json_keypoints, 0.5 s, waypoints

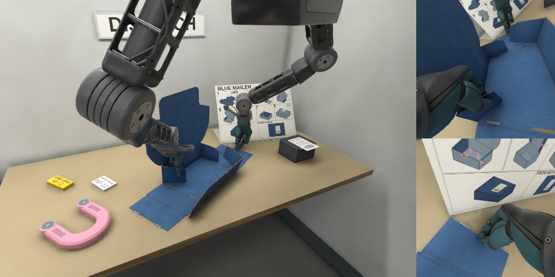R 283 -296 18, -2 51 -86, 2 -86 -51, 0, tips 15 43 124, 24 53 126, 6 51 125, -10 41 61. L 315 78 53, 2 0 -100, -53 85 -1, 0, tips 17 -41 124, 17 -52 125, 6 -45 63, -10 -43 56. Base. Camera -262 647 577, 55 -72 -43, -79 -61 0
{"right": {"points": [285.9, -356.3, 121.9, 283.1, -287.0, 23.5, 283.6, -304.3, 13.3], "thumb": [15.1, 42.6, 123.9], "index": [24.0, 53.2, 126.4], "middle": [6.5, 51.2, 124.7], "ring": [-9.8, 41.2, 60.8]}, "left": {"points": [313.4, 77.6, 173.5, 310.1, 86.1, 53.4, 320.7, 69.1, 53.6], "thumb": [17.2, -40.8, 123.8], "index": [16.8, -52.4, 124.6], "middle": [6.4, -44.8, 62.7], "ring": [-10.0, -43.3, 55.7]}, "base": [0.0, 0.0, 0.000]}

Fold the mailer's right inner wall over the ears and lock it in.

{"right": {"points": [285.0, -347.1, 145.6, 282.2, -274.8, 49.4, 282.9, -291.7, 38.7], "thumb": [15.3, 46.5, 122.9], "index": [22.7, 48.1, 124.6], "middle": [6.3, 49.5, 123.9]}, "left": {"points": [310.6, 81.2, 162.1, 306.2, 91.4, 42.2, 316.8, 74.3, 42.0], "thumb": [17.5, -61.6, 114.9], "index": [20.3, -32.9, 115.4], "middle": [6.4, -44.8, 62.6], "ring": [-10.0, -43.4, 55.7]}}
